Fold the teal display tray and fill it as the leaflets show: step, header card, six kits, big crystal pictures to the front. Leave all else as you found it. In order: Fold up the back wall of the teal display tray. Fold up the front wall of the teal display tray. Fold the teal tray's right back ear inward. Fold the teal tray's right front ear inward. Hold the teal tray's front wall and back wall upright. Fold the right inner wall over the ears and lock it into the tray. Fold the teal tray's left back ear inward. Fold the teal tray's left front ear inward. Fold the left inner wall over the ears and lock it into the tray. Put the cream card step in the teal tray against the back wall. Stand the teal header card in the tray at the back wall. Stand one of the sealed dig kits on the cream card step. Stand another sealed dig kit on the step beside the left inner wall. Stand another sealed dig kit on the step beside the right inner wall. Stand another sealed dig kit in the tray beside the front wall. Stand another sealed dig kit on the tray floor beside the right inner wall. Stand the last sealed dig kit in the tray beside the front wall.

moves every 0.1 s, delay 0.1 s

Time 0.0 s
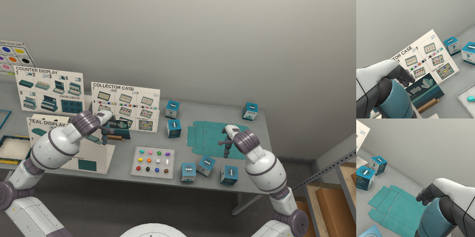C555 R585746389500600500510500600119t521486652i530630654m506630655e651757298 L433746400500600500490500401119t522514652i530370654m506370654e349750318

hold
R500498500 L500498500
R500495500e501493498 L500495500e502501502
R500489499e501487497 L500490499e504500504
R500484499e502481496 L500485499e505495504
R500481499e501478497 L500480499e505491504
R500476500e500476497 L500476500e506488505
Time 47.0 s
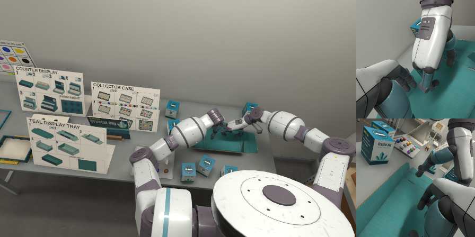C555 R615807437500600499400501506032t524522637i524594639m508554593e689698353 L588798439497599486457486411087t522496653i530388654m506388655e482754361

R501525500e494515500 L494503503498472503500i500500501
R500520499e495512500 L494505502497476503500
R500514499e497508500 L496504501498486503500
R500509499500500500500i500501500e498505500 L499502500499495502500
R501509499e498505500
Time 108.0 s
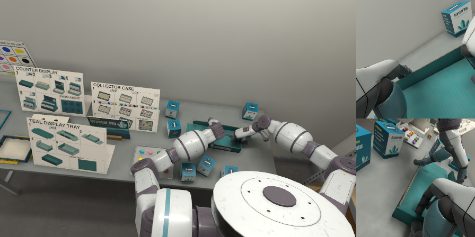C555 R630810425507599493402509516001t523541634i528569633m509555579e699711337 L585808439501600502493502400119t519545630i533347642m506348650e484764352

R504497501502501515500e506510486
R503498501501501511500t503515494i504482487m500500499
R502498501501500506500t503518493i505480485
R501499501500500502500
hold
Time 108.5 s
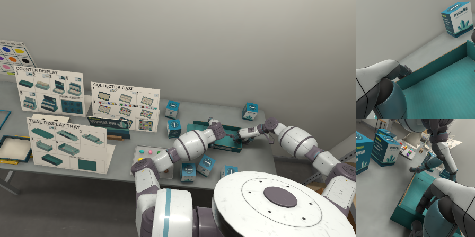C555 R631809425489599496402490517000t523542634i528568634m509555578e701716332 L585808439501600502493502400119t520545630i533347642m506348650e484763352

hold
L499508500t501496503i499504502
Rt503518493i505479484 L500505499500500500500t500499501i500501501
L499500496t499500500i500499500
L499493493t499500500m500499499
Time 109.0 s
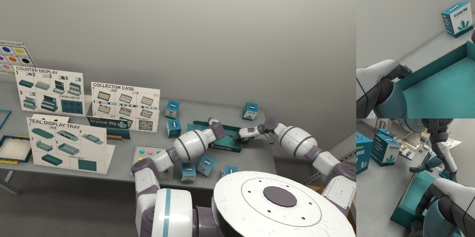C555 R631809426489599496402490517000t523541635i528568634m509555578e701716332 L585807439501600502493502400119t520545630i533347642m506348650e484763352

L499482494t499500500i500499499m500498499
R500501499i505480482 L500472497t501500500m500499499e496493508
R500505498 L500468499i498502500m500502497e497490511
R500510499 L501469500i497500497m500499493e499491510
R500510500 L501478501t501500500i498493491m500494488e500493506
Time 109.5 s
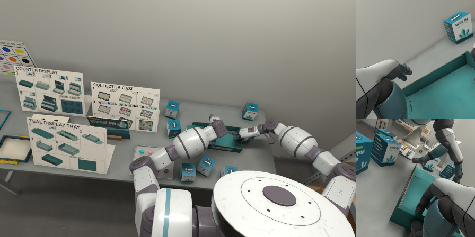C555 R631810425489599496402490517000t523541635i528567634m509555578e702716332 L584796438501600503493503400119t520545630i532347641m506349648e482762354

R500512499 Li499492489m500491486
R500514499 L500503499i499494492
R500516499 Lm500496494
R500518498t504523488i503485493 Li499500499
R501518498
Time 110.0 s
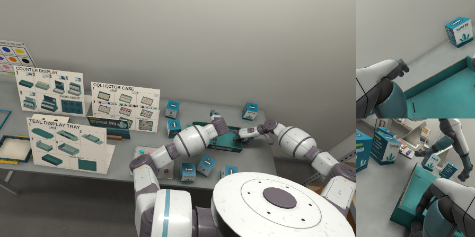C555 R631811426489599496402490517001t523540634i528566631m509555578e701717332 L584792437501600502493502400119t521545629i530340630m506340632e482760355

R501518498
Lm500501500
hold
hold
hold
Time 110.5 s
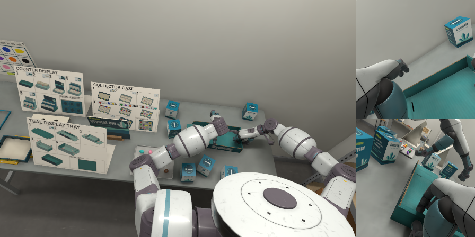C555 R631811426490599497402491517000t523541633i528566632m509557577e701717332 L584792437501600502493502400119t521545629i530340630m506340632e482760355

hold
hold
L501499504
hold
L501500504
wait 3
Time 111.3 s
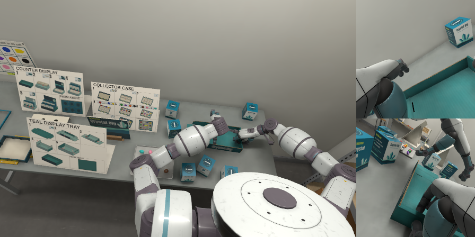C555 R631811426490599497402491517000t523541633i528566632m509557577e701717332 L584792437501600502493502400119t521545629i530340630m506340632e482760356

R499520498t503521490i502487493
R499523498t503519491i502488494
R499525498t503518492i502489495
hold
Rt502517494i497491495m500499503
R499524498i494493495
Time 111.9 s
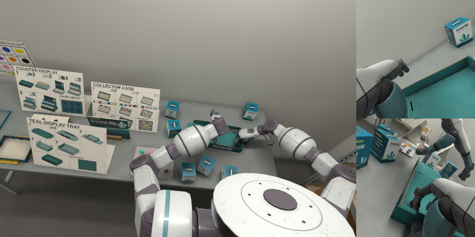C555 R631812426490600498402491517000t524540632i536565633m509557575e701718332 L584792437501600502493503400119t521545629i530340630m506340632e482760355

R499524498
R498524498t502517495i500492496
Ri501492495
hold
hold
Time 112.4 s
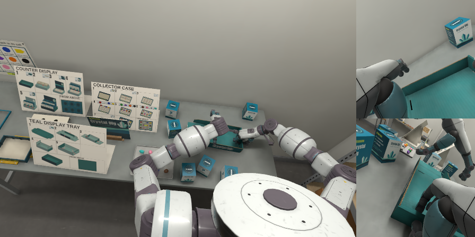C555 R631812426490600498402491517000t524540632i529565633m509556575e701718332 L584792437501600502493503400119t521545629i530340630m506340632e482760355

R498519496496500502500t501508498i501496498m500500502
R498514495496500503500t501500500i501500500m500500501
R498510495496500503500t500499500
R498505495i500501500
R497501496t500499500i500501500
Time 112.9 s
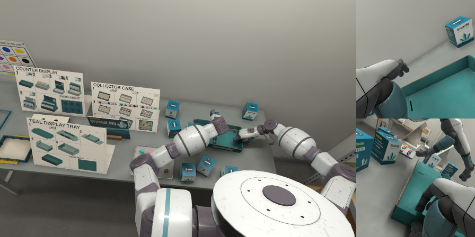C555 R631812426489599495402490516002t524539632i529566634m509557575e701718332 L584792438501600502493502400119t521545629i530340630m506340632e482760356

R497499497i500501500m500499502
R498499499t501496500i500504499m500499502
R498500499t501496500i500504499m500499502
Rm500500501
hold
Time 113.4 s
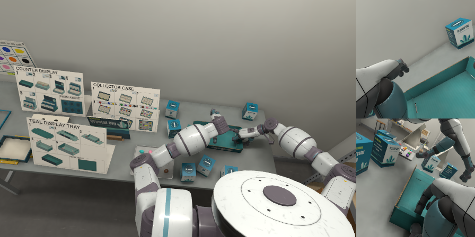C555 R630810425488599495402489517010t524534632i528573634m509556577e701718331 L585791438501600503493503400119t521545629i530340630m506340632e482759356

Rt500502500i498500501m500499515
Rt500506499i499497500m500498512
Rt501510497i500493497m500499506
Ri501492496m500501497
Rt501506497i501495498m500500497
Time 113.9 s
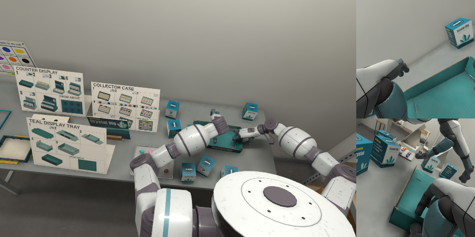C555 R630809425488599495402489517007t524536633i527571634m509555586e701717331 L585791438501600503493503400119t521545629i530340630m506340632e482759356

R501505499t501512495i502491496m500500496
R503505499t501517492i503485491m500500497
Rt501517492m500500497
Rt501519492i502482490m500501498
Ri501483491m500500498
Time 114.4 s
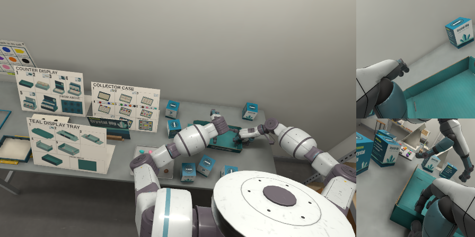C555 R631810425488599495402489517002t525540631i530569633m509555580e701718331 L585792438501600502493502400119t521545629i530340630m506340632e482760356

Rt501518493i501483491
Rt502518492i502483490
Rt503518492i504482489
hold
hold
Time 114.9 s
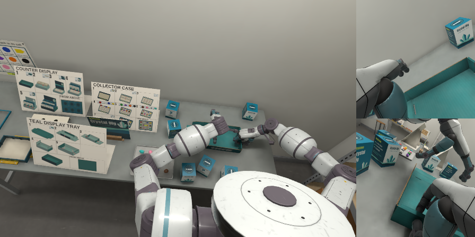C555 R631810425488599494402489517000t524542632i528567635m509556579e701718331 L585792438501600502493502400119t521545629i530340630m506340632e482760356

R501507499
R501511499
R501514499
R501517499
R500520499
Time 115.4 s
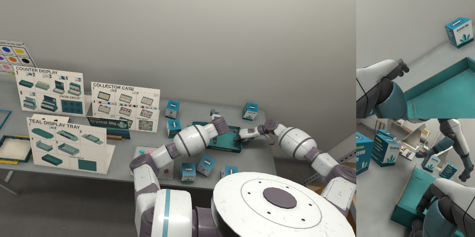C555 R631810425488599495402489517000t524542631i528567634m509556578e701718331 L584791438501600502493503400119t521545629i530340630m506340632e482759356

R501522499
R501524499e495507503
R502525498
hold
R502524498t502520492i503484492m500499503
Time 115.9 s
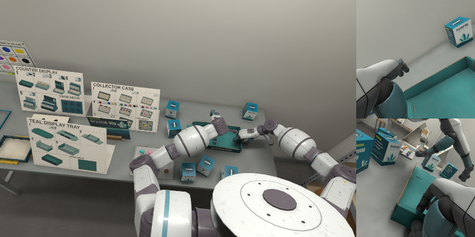C555 R630811425488599496402489517000t524540631i528566633m509557575e700718332 L584792437501600502493502400119t521545629i530340630m506340632e482760355

hold
hold
hold
R502524498
R502525498t502517494i502486493
R502526498t502516494i502487493
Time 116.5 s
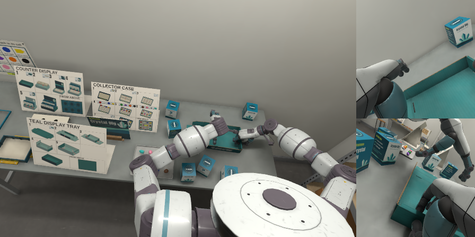C555 R630811425489599496402489517000t524541631i528565633m509557575e701718332 L584792437501600502493502400119t521545629i530340630m506340632e482760355

R502525498t502516495i502488494
R502524498t502515495i501489494
R501523498
hold
hold
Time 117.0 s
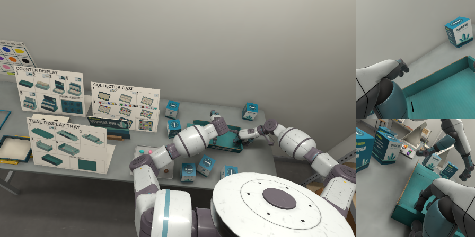C555 R631812425489599497402490517000t524540631i531565634m509556575e701718331 L584792437501600502493502400119t521545629i530340630m506340632e482760355

hold
hold
hold
Lt500498502i499502503m500503502
Lt501492509i497509511m499529509
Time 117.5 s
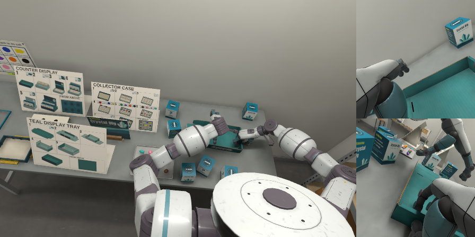C555 R631812425489599497402489517000t524540631i532565634m509556575e701718331 L584792437501600503493503400119t521545630i530340630m506340632e482760356

Lt501481517i494516516m500577498
Lt500476518i493523517m502593471
Lt501478513i495522512m503568457
Lt500486506i498516507
Lm501508486
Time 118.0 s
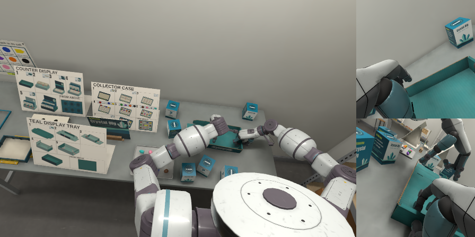C555 R631812425489599497402489517000t524540631i532565634m509556575e701718331 L584791437501600503493503400094t522518650i522367652m508441604e482760356

Lm500503493
Lm500502495
Rt501514496i498490494 Lt500497501i500501500
R501517498t501513496i498491495 L498502507499506502500t500490502i500504501
R502509498t501512497i496492495 L495502514499516505500t500487502i500506501
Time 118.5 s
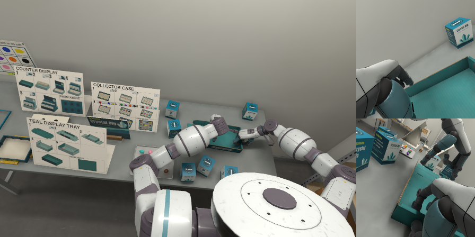C555 R631812425489599497402489517000t524540631i535565635m509556575e701718331 L584791437501600503493503400081t522513652i522376655m508446593e482760356

R508506501497498501500i496493495 L491500520499524507500t499487501i499506500
R515506505498496501500t502511497 L490500520498527507500t499489500i499506499
R523507508498495501500t502510497 L490499518498527507500t500490500
R525507508498495501500t502509497 L490501517498526507500t500490499
R525508508498495500500 L490502517498526507500t500491496i500502499e488475515
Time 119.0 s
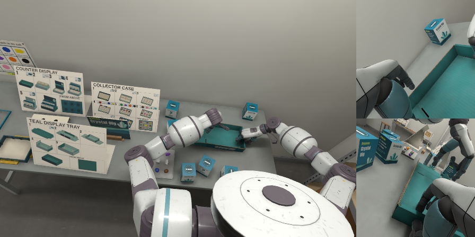C555 R637811427488599495401489512000t523542632i528567635m509557576e700719332 L580790446489599503453498412056t521493654i521389656m508446593e476751362

R525508508499495500500 L490503517498527507500t501490489i500506499e490475516
R519508506499496500500 L489503518498527507500t502490484i500509496
R510508502 L490504517497527507500i501510492
R504508500 L490502517498526507500i501506492
L490502516498526507500i501504492
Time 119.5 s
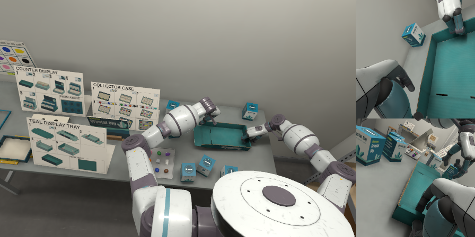C555 R644811430487599494401488506000t523542632i528567636m509556576e698719335 L574790455478597509420487442034t523478637i522400649m508446593e473739371

L490503516498526507500i501504492
L490502517498526507500t500499500i500500501
L491502517498526507500t500495499i500503502m500500498
L490502516498526508500t500500501i500500499m500499500
L490502516498526508500t500497501i501506496m500500499
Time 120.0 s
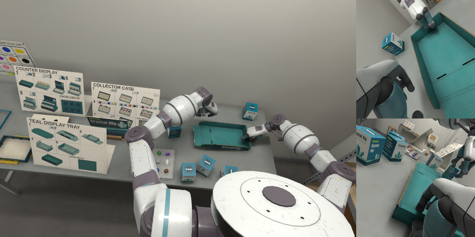C555 R645811430488599494401488506000t523542632i528567635m509556576e698719335 L569790464472594518405475483030t523476636i523404645m508446592e476729377

L490502516498526508500t500495500i501508496m500500496
L493502513498520506500t501491498i502510497
L497502507499510503500i501506498m500500496
Lt501497499m500500496
Lt500510501i499491499m500500505
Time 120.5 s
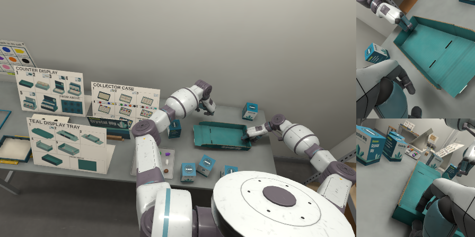C555 R645811430488599494401488506000t523542632i528567635m509556576e698719335 L566789470471592526407466514017t524468635i525415639m508445587e484723382

hold
hold
hold
L500503500
L500504499
